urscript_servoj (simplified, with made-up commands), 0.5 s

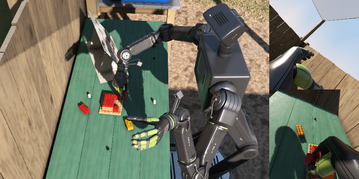R joints 45 47 -59 87 91 -59 -37, 461 -183 88, -17 7 -98, 44 90 -1, 15, tips 15 26 124, 15 67 125, 7 45 63, -10 43 56, -22 41 51. L joints 29 42 14 138 -14 -76 105, 433 444 623, 98 9 16, 14 -92 -35, 96, tips 15 12 123, 21 -106 124, 4 -106 125, -13 -107 122, -28 -104 102. Torso joints 455. Base. Camera 457 1074 1512, -3 -67 -74, -100 3 2
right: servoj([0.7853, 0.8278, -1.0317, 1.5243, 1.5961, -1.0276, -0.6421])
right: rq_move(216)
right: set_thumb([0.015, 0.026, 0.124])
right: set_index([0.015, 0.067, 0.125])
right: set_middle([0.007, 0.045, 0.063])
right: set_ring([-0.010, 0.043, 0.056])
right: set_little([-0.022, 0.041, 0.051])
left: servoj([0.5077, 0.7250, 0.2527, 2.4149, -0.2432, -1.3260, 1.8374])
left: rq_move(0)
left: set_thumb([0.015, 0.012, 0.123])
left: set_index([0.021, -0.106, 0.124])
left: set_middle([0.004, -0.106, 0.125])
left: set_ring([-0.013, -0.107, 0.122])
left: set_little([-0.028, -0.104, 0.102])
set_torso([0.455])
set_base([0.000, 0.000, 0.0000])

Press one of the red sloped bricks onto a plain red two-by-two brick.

right: servoj([0.9037, 0.5171, -1.0676, 1.1218, 1.6422, -1.1964, -0.9951])
right: rq_move(255)
right: set_thumb([0.017, 0.046, 0.118])
right: set_index([0.018, 0.048, 0.119])
right: set_little([-0.021, 0.041, 0.052])
left: servoj([0.5065, 0.7258, 0.2552, 2.4180, -0.2413, -1.3271, 1.8369])
set_base([0.000, 0.000, 0.0001])
